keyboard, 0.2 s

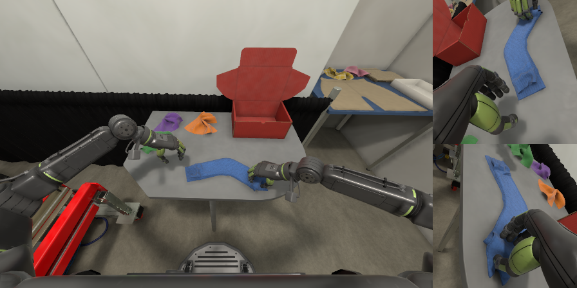R 174 563 286, -7 100 4, -84 -8 54, 32, tips 15 25 124, 21 71 125, 4 72 125, -13 70 121, -28 72 109. L -177 483 352, 0 100 0, -93 0 -37, 40, tips 15 -19 124, 21 -75 125, 4 -74 125, -13 -75 122, -28 -77 109. Base. Head 0 48. Camera 1361, 0 74 67, 100 0 0

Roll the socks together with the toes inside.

R> w1 j1 x32 thumb 1 14 -6 index 0 -8 -3 middle 0 -5 -2 ring 0 -3 0 little 0 -3 0
